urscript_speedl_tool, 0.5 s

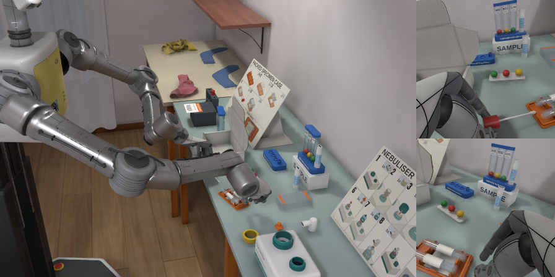R 141 914 1220, -23 91 35, 84 0 54, 1, tips 16 38 134, 17 63 136, 7 47 81, -11 44 72. L -4 910 1418, 24 91 -33, -82 1 -58, 4, tips 16 -36 134, 17 -65 135, 7 -48 68, -11 -46 60. Base. Camera 965, 0 48 88, 100 0 0

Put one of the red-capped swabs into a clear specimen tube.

speedl(in_tool([-0.007, -0.001, 0.039, 0.00, 0.00, 0.00]), a=5) # right
rq_move(253) # right
set_thumb([0.000, 0.000, 0.000]) # right
set_index([0.000, 0.000, 0.000]) # right
set_middle([0.000, 0.000, 0.000]) # right
set_ring([0.000, 0.000, 0.000]) # right
speedl(in_tool([-0.002, -0.001, 0.030, 0.01, -0.04, 0.01]), a=5) # left
rq_move(255) # left
set_thumb([0.000, 0.000, 0.000]) # left
set_index([0.000, 0.000, 0.000]) # left
set_middle([0.000, 0.000, 0.000]) # left
set_ring([0.000, 0.000, 0.000]) # left
set_base([0.000, 0.000, 0.000])
